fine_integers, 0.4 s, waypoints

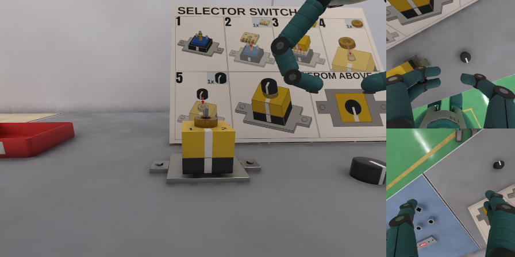R 489 -235 176, 0 0 -100, 0 100 0, 126, tips 0 -75 146, 12 74 147, -12 74 147. L 412 -4 94, 0 0 -100, 4 -100 0, 33, tips 0 26 129, 12 -25 130, -12 -25 130. Base. Camera 172 42 104, 86 44 -24, 45 -89 0
48868,-23481,17634,5,31404,11,12610,0,-7489,14559,1151,7364,14674,-1152,7364,14674,41221,-423,9375,31378,563,75,3305,0,2557,12949,1151,-2459,13035,-1152,-2456,13036,0,0,0

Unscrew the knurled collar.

48879,-23446,17608,5,31405,-1,12610,0,-7487,14560,1152,7360,14675,-1152,7360,14675,37611,10035,9648,30622,-7148,-37,3340,0,2549,12951,1152,-2470,13026,-1151,-2467,13027,14,-14,2
